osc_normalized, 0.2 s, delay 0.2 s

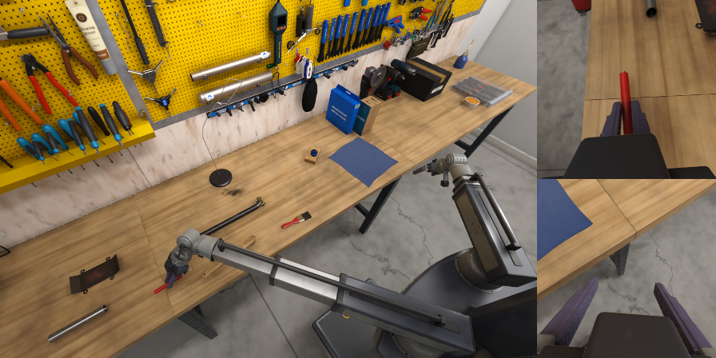R 456 -511 964, 37 -31 -88, -64 -77 1, 80. L 633 765 977, -3 57 -82, 100 4 0, 13. Camera 189 589 1930, 54 -33 -78, -54 -84 -1

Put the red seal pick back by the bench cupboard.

[0.000, 0.002, 0.001, 0.000, 0.000, 0.000, -0.99, -0.033, 0.184, -0.003, 0.000, -0.001, -0.012, 0.99]
